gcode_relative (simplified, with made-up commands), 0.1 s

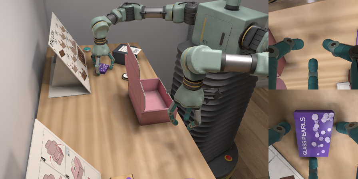R 538 -346 15, 0 1 -100, -28 96 1, 85, tips 0 -51 147, 44 25 147, -44 25 147. L 533 287 124, 0 0 -100, 1 100 0, 38, tips 0 27 147, 24 -14 147, -23 -14 147. Base. Camera 1026 695 675, -46 -68 -57, -84 54 4

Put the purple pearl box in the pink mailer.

T1 G91 G1 X0.0 Y0.0 Z0.0 A0.0 B0.0 C0.0 S84.4
T1 M100 (thumb) 0.0 2.1 0.0
T1 M100 (index) -2.1 -1.0 0.0
T1 M100 (middle) 2.7 -1.1 0.1
T2 G91 G1 X0.0 Y0.0 Z0.0 A0.0 B0.0 C0.0 S37.9
